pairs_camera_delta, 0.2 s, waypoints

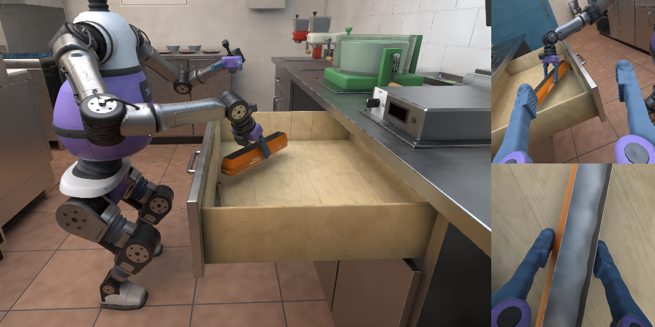R 42 -41 995, 37 55 75, 79 24 -56, 46. L -78 -397 1273, -16 49 -86, -98 0 18, 100. Camera 428, 0 -91 -41

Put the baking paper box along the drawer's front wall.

R: position x=-17 y=-8 z=+18 rotation rx=+0.0 ry=-8.4 rz=-3.2 grip=-10 | L: position x=+0 y=+0 z=+0
